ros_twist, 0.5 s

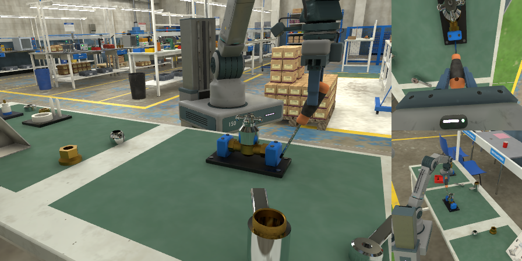R 588 -187 185, 1 0 -100, -45 89 0, 32. Base. Camera 964 -731 325, -80 51 -32, 54 84 -4

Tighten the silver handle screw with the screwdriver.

twist: {linear: {x: -0.098, y: -0.051, z: 0.023}, angular: {x: 0.00, y: 0.01, z: 0.00}}
gripper: {position: 0.026}
cmd_vel: {linear: {x: 0.000, y: 0.000}, angular: {z: 0.000}}
